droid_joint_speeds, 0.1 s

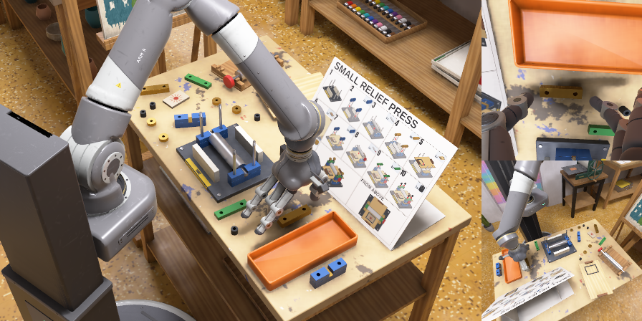R joints -4 43 -55 120 38 53 104, 405 -305 56, 0 0 -100, -93 38 0, 99, tips 0 -62 176, 30 124 157, 0 60 178, -30 125 157. Torso joints 778. Base. Camera -557 -835 1305, 57 41 -71, 58 -81 0

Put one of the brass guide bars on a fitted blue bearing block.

[0.13, 0.17, 0.19, -0.01, 0.28, -0.16, -0.11, 0.35, 0.000, 0.000, 0.000, 0.000, 0.000, 0.000, 0.000, 0.000, 0.000, 0.000, 0.000, 0.000, 0.000, 0.000, 0.000, 0.00]
